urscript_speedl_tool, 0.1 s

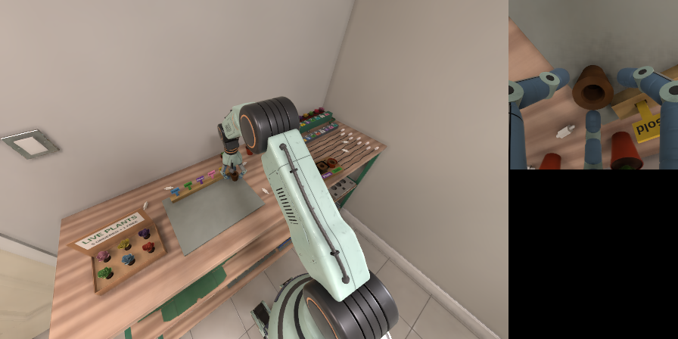R -101 633 578, 0 100 0, -90 0 44, 55, tips 0 -36 146, 31 18 147, -31 18 147. Base. Head -33 46. Camera 1535, 0 72 69, 100 0 0

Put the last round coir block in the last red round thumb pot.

speedl(in_tool([0.000, 0.000, 0.000, 0.00, 0.00, 0.00]), a=5)
rq_move(168)
set_thumb([0.000, -0.050, 0.000])
set_index([0.030, 0.020, 0.000])
set_middle([-0.030, 0.020, 0.000])
set_base([0.000, 0.000, 0.00])
set_head([0.00, 0.00])
